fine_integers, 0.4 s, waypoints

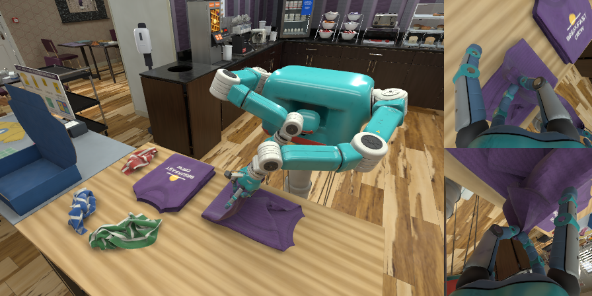R 312 -93 1003, 3 -46 -89, 6 -88 47, 0, tips 0 -5 121, 85 0 118, 0 8 120, -76 0 121. L 538 -84 1003, 3 -47 -88, 6 -88 47, 2, tips 0 8 123, 76 0 122, 0 -8 122, -85 0 117. Base. Camera 1065 221 1590, -69 -48 -55, -56 83 -2
31194,-9328,100304,26562,867,231,0,0,-535,12083,8486,0,11764,0,773,12047,-7553,0,12143,53816,-8382,100275,26459,877,183,190,0,777,12339,7573,0,12155,0,-752,12231,-8544,0,11724,0,0,0

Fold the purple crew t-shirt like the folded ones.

31108,-8228,99353,26558,870,231,0,0,1358,10632,8552,0,11726,0,-1897,9861,-7518,0,12158,53730,-7300,99306,26455,1077,246,0,0,-1678,10551,7552,0,12163,0,2384,9595,-8611,0,11701,69,2,-4
